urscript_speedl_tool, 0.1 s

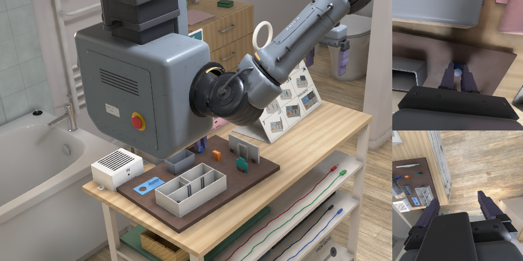R 328 674 1508, 0 100 0, 74 0 -67, 94. L -50 1156 1894, 0 100 0, 74 0 68, 20. Base. Camera 1203, -3 50 87, 100 6 0

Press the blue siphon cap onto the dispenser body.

speedl(in_tool([0.000, 0.000, 0.000, 0.00, 0.00, 0.00]), a=5) # right
rq_move(0) # right
speedl(in_tool([0.004, -0.008, -0.011, 0.00, 0.00, 0.00]), a=5) # left
rq_move(254) # left
set_base([0.000, 0.000, 0.00])
